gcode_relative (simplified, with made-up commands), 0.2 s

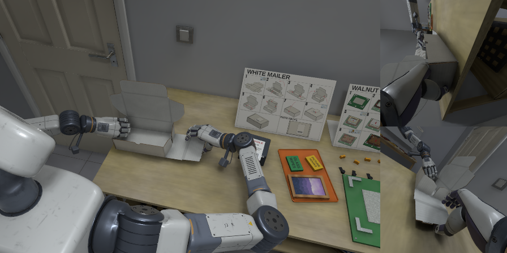R 569 -234 35, 17 52 -84, 27 79 54, 60, tips 15 9 124, 21 84 126, 4 85 125, -12 85 122, -27 87 109. L 573 81 24, 72 -13 -68, 8 99 -9, 6, tips 15 -43 122, 22 -64 125, 4 -64 125, -12 -64 121, -28 -64 109. Base. Camera -140 -375 894, 67 15 -72, 24 -97 2

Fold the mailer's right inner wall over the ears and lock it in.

T1 G91 G1 X0.0 Y0.0 Z0.0 A0.0 B0.0 C0.0 S60.2
T2 G91 G1 X-1.0 Y-0.6 Z5.1 A1.2 B2.0 C0.7 S20.4
T2 M100 (thumb) -0.1 14.5 1.1
T2 M100 (index) 0.2 -10.7 -0.1
T2 M100 (middle) 0.0 -9.0 -0.1
T2 M100 (ring) 0.0 -6.2 0.5
T2 M100 (little) 0.0 -8.2 0.5
